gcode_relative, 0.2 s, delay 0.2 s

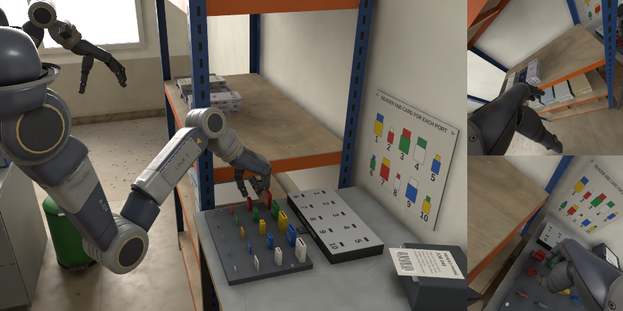R 545 -81 61, 2 6 -100, 96 -29 0, 9, tips 15 29 124, 16 64 126, 6 43 74, -10 40 66, -21 39 60. L 327 355 259, 0 0 -100, -100 0 0, 96, tips 15 12 123, 21 -106 124, 4 -106 125, -13 -107 122, -28 -104 102. Base. Camera 66 -790 583, 46 77 -44, 85 -52 -2

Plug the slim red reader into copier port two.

T1 G91 G1 X0.5 Y1.0 Z-8.2
